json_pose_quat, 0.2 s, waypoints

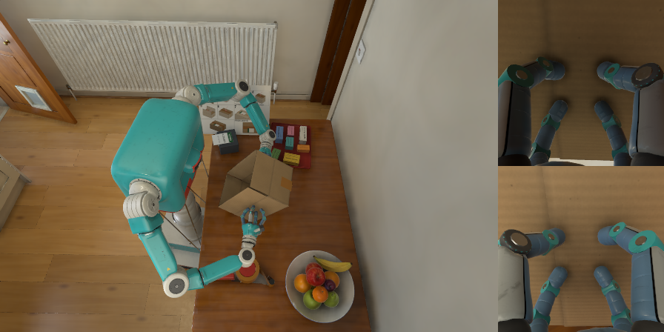R 423 -108 932, 0 100 0, 22 0 -98, 44, tips 0 -29 123, 30 0 123, 0 29 123, -29 0 123. L 422 114 932, 0 -100 0, 20 0 -98, 44, tips 0 29 123, 29 0 123, 0 -29 123, -29 0 123. Base. Camera 482 -664 2129, -9 55 -83, 98 17 1
{"right": {"position": [0.423, -0.108, 0.932], "rotation": [0.703, -0.702, -0.079, -0.079], "gripper": 0.044, "thumb": [0.000, -0.029, 0.123], "index": [0.030, 0.000, 0.123], "middle": [0.000, 0.029, 0.123], "ring": [-0.029, 0.000, 0.123]}, "left": {"position": [0.422, 0.114, 0.932], "rotation": [0.070, 0.070, 0.704, -0.704], "gripper": 0.044, "thumb": [0.000, 0.029, 0.123], "index": [0.029, 0.000, 0.123], "middle": [0.000, -0.029, 0.123], "ring": [-0.029, 0.000, 0.123]}, "base": [0.000, 0.000, 0.000]}

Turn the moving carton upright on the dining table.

{"right": {"position": [0.423, -0.104, 0.927], "rotation": [0.707, -0.706, -0.020, -0.021], "gripper": 0.043, "thumb": [0.000, -0.028, 0.123], "index": [0.028, 0.000, 0.123], "middle": [0.000, 0.029, 0.124], "ring": [-0.031, 0.000, 0.124]}, "left": {"position": [0.422, 0.109, 0.929], "rotation": [0.007, 0.012, 0.703, -0.712], "gripper": 0.043, "index": [0.028, 0.000, 0.123], "middle": [0.000, -0.030, 0.124], "ring": [-0.029, 0.000, 0.124]}}
